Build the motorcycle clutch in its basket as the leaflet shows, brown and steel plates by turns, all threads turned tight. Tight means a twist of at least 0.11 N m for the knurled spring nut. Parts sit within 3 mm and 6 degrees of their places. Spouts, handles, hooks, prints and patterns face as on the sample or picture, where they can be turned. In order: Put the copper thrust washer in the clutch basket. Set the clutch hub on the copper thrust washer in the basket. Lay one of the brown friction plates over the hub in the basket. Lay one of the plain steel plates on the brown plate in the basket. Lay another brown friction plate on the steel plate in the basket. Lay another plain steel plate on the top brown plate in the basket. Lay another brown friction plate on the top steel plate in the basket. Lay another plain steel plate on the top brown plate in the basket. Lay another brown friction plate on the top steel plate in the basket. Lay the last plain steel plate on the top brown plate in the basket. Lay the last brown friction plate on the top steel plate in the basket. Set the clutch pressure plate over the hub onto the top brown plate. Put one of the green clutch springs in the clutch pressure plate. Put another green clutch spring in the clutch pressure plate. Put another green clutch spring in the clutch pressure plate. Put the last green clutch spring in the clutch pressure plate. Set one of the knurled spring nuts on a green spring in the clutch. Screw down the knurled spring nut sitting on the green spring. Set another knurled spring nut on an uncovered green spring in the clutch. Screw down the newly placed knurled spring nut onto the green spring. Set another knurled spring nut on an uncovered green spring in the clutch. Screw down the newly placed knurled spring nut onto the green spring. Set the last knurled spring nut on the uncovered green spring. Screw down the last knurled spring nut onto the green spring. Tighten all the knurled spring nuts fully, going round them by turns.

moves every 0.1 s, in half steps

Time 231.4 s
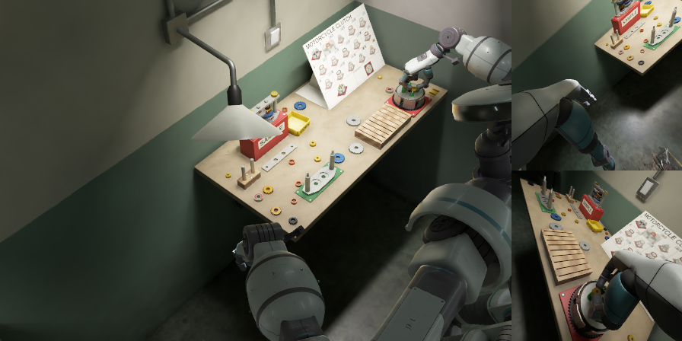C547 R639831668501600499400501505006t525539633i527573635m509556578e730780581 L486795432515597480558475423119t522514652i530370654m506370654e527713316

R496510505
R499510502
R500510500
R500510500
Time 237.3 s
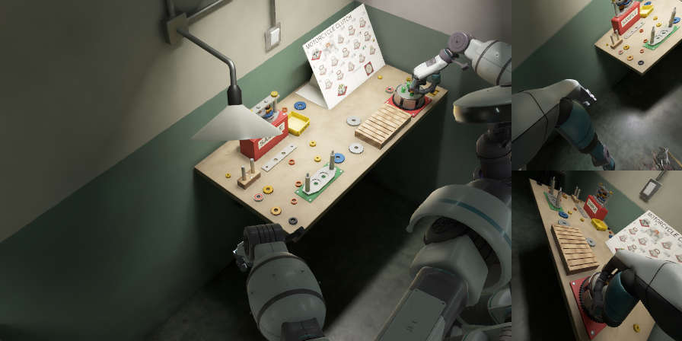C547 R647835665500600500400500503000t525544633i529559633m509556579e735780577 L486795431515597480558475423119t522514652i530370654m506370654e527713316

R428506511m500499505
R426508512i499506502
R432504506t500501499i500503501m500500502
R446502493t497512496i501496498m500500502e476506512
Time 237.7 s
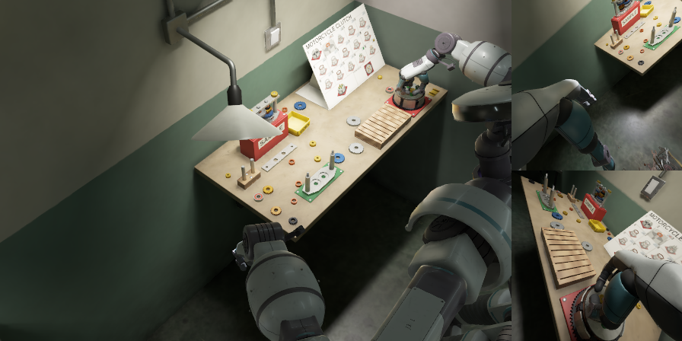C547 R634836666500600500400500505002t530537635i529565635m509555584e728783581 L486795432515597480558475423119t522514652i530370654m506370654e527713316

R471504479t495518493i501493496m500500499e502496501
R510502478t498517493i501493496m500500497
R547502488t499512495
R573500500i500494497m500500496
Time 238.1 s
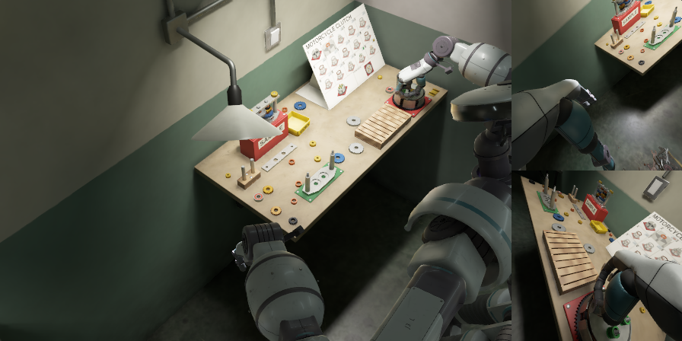C547 R635836662501600500400501505000t525548632i530563633m509555582e732780579 L485795432515597480558475423119t522514652i530370654m506370654e527713316

R582500503m500501497
R566502510t500507497i500495498m500501497
R534502526t500502499i500499500m500501497
R495502532t500499499i500502501
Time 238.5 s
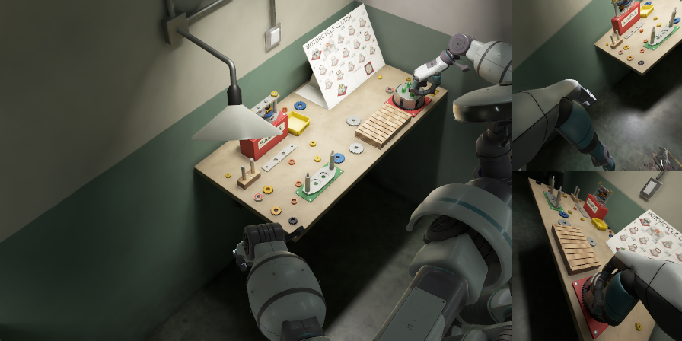C547 R649836665500600499400500504000t524548633i529563634m509556578e738778576 L486795432515597480559475423119t522514652i530370654m506370654e527713316

R464502523i499503501m500499502
R444506515m500499505
R428506511t499503499m500499506
R424506512i499508503m500500504
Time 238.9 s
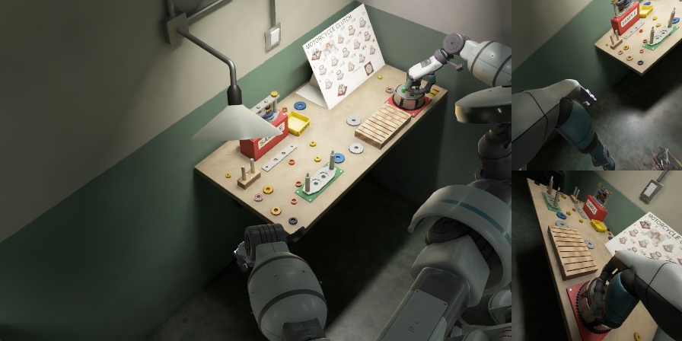C547 R641836665499600500400499503000t524544632i529561632m509555582e732781579 L486795431515597480558475423119t522514652i530370654m506370654e527713316

R430504505m500500503
R446500493t498512496i501498499
R467504478t496521492i501493496m500500499
R488502478t498519492i501492495m500500497
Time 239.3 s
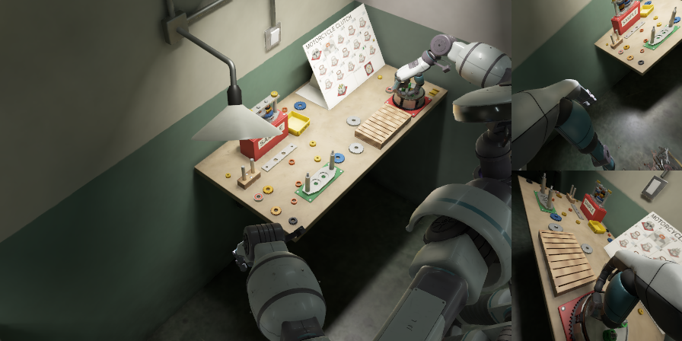C547 R631836663500600500400500505000t526544633i529562633m509555584e728783581 L486795432515597480559475423119t522514652i530370654m506370654e527713316

R496502486t500512495i501495497m500500496
Ri501494497m500500497
Rt500509496m500501497
Rt500508496
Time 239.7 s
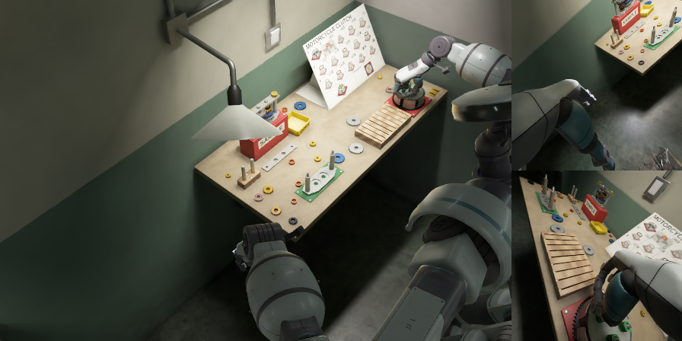C547 R630836662500600500400500505000t525549632i531563633m509555580e729782580 L486795432515597480559475423119t522514652i530370654m506370654e527713316

Rt500504498i499498499m500501497
R500500500t500501499i499500500m500500497
R501496502t499496500i498505502m500499501
R497492503t499488500i498515502m500497509
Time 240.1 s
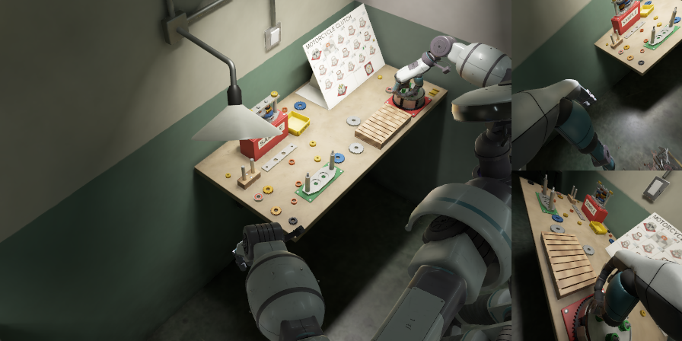C547 R631836662500600500400500505000t524546632i529566634m509555578e729782580 L486795432515597480558475423119t522514652i530370654m506370654e527713316

R471482492t500483503i498521502m500499509
R440474477t500486501i497518501m500498510
R413466463i498509500m500501508
R397462452t500498499
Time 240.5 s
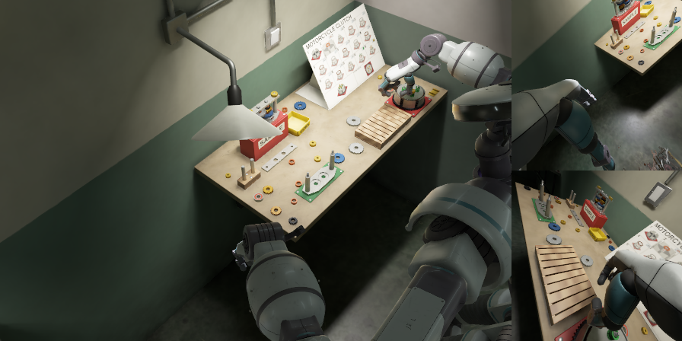C547 R616830656501600499400501505018t524531633i526586636m509554591e725783583 L486795432515597480558475423119t522514652i530370654m506370654e527713316

R392460448
R390458448
R390458448
R390458448t500501500i499499500
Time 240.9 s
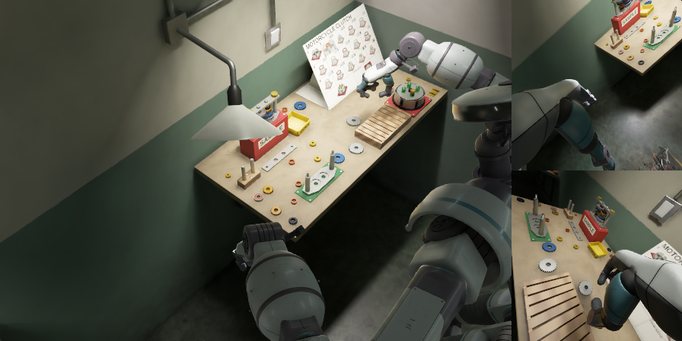C547 R593821645501600500400501505018t524531633i526585635m509554592e712787587 L486795432515597480558475423119t522514652i530370654m506370654e527713316

R390462448499498502500
R388466447502496501500i500499500
R388472447504494501500
R386476447506492502500
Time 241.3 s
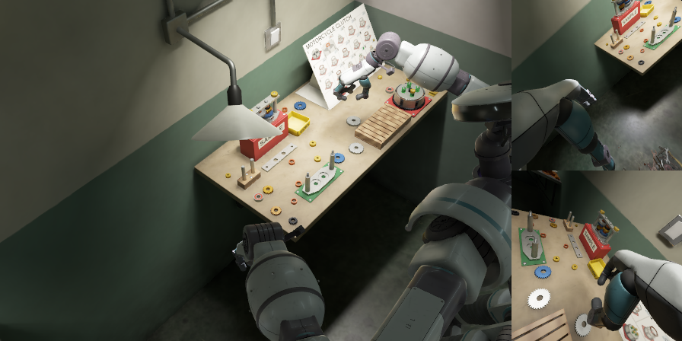C547 R569814634501600501400501502017t524532633i526585635m509554592e694792591 L486795432515597480558475423119t522514652i530370654m506370654e527713316

R387482445508490500500
R385486444510486501500
R385492444512484501500
R385498444513482499500
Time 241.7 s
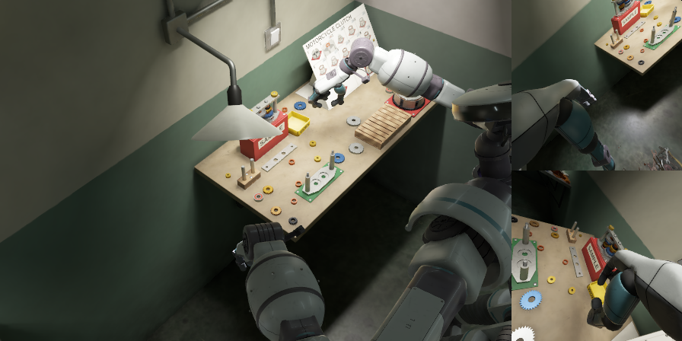C547 R544812622501600509400501491017t524532633i526584635m509554592e672795592 L486795432515597480558475423119t522514652i530370654m506370654e527713316

R385502442513482499500
R385504442512484501500
R387508445512486501500
R387514445510486501500
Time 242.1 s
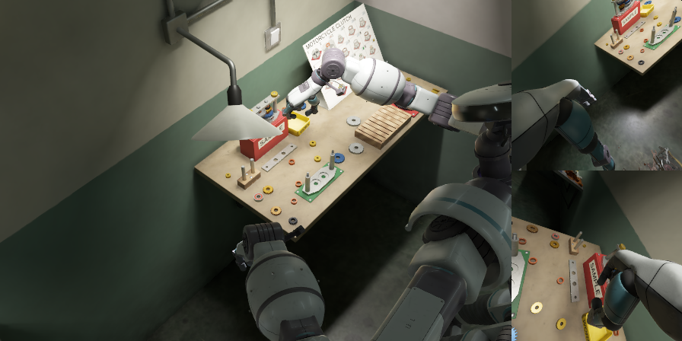C547 R519813610500598518402503479017t524532633i526584635m509554592e650796590 L486795432515597480558475423119t522514652i530370654m506370654e527713316

R387520445508490500500
R388528447506494502500
R390534448504496501500
R390538448
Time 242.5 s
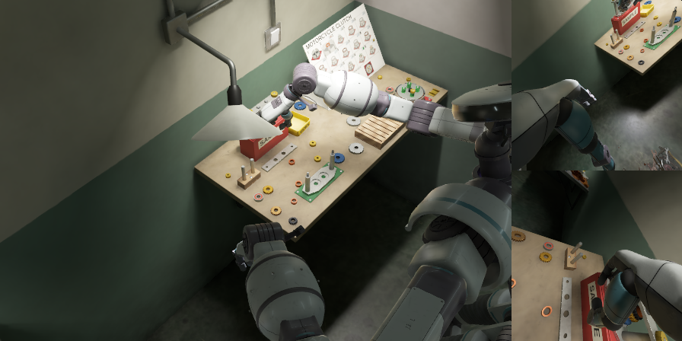C547 R494819599499598521403505475017t524532633i526584635m509554592e628796584 L486795432515597480558475423119t522514652i530370654m506370654e527713316

R392542448501498502500
R391544450
R391546450e410488449
R391544450e409480447
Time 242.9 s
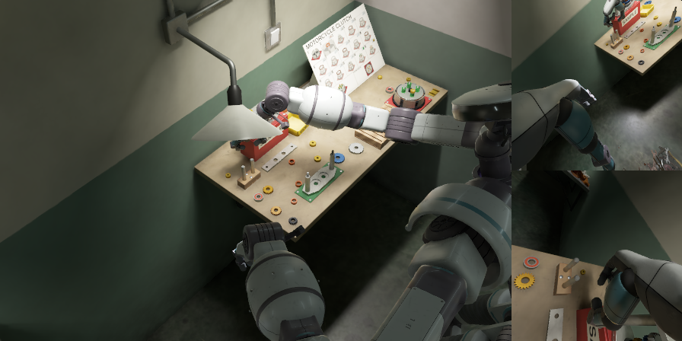C547 R470828588499598521404505474017t524532633i526584635m509554592e607794573 L486795432515597480558475423119t522514652i530370654m506370654e527713316

R397542452
R407540455
R429530465
R452520478
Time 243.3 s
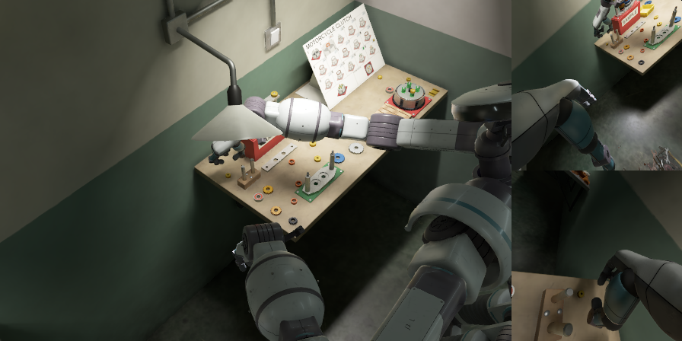C547 R452835579499598521404505474017t524532633i526584635m509555592e589788561 L485795432515597480558475423119t522514652i530370654m506370654e527713316

R477510491
hold
hold
R501502502
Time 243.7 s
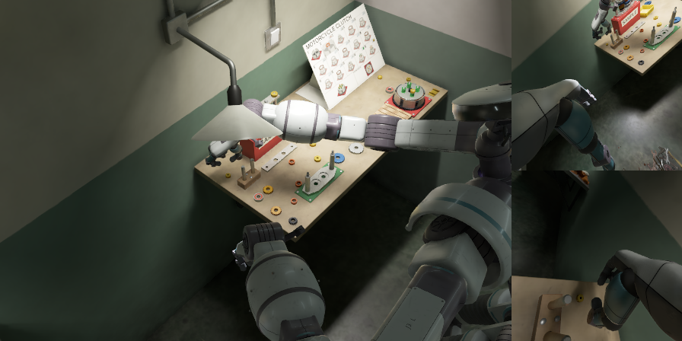C547 R451836578498598521404504474017t524532633i526584635m509555592e586787559 L486795432515597480558475423119t522514652i530370654m506370654e527713316

hold
hold
hold
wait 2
R499520502498502499500
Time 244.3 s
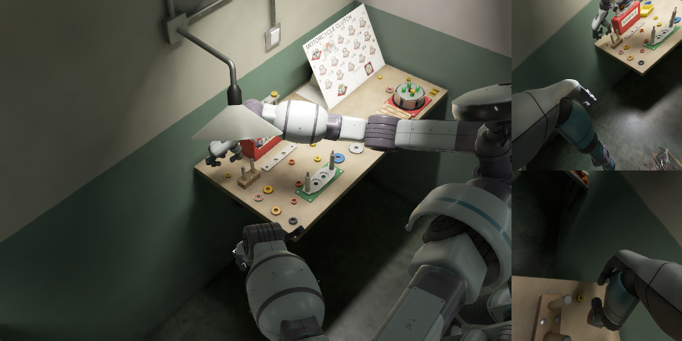C547 R451836578498598521403504474017t524532633i526584635m509555592e587788559 L486795432515597480558475423119t522514652i530370654m506370654e527713316

R499540502
R500552500
R500550500
R501548498
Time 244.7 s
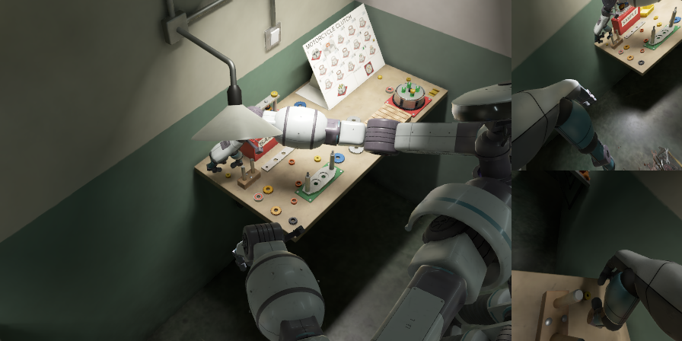C547 R451846579499598520403504475017t524532633i526584635m509555592e586790556 L486795432515597480558475423119t522514652i530370654m506370654e527713316

R500544500
R500534500
R500526500
R500514500
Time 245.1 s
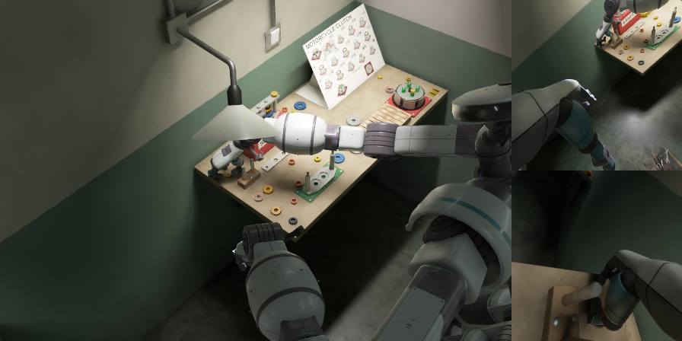C547 R450854578498598521403504475017t524532633i526584635m509555592e585792554 L486795432515597480558475423119t522514652i530370654m506370654e527713316

hold
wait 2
Rt500501500i500498500
Rt500504500i500495500
hold
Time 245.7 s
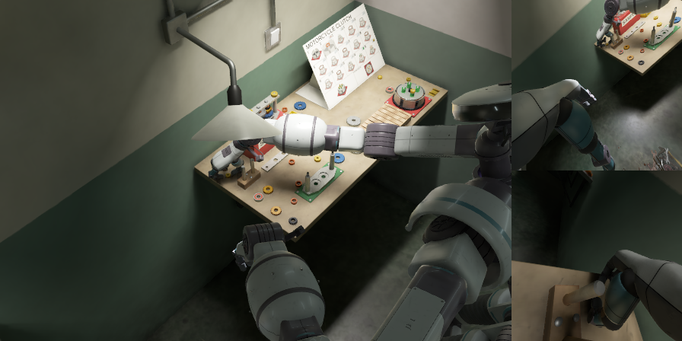C547 R450854578498598521403504475014t524534633i526581635m509555592e585792554 L486795432515597480558475423119t522514652i530370654m506370654e527713316

Rt500504500i500495500
Ri500495500
Rt500502500
Rt500502500i500496500
